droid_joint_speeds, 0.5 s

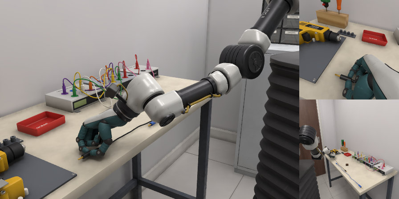R joints 44 -10 38 -42 -47 94, 708 -169 3, 41 24 -88, 50 -87 0, 0, tips 18 35 106, 19 56 108, 7 43 67, -10 41 59, -21 39 54. Torso joints 362. Base. Camera 871 495 390, -43 -84 -33, -89 46 -1

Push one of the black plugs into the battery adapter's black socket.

[-0.14, -0.04, 0.72, 0.06, -0.79, -0.74, 1.00, -0.003, -0.011, 0.007, -0.004, 0.008, 0.007, 0.000, 0.002, -0.004, -0.002, 0.003, -0.005, -0.001, 0.002, -0.002, 0.000, 0.000, 0.000, 0.000]
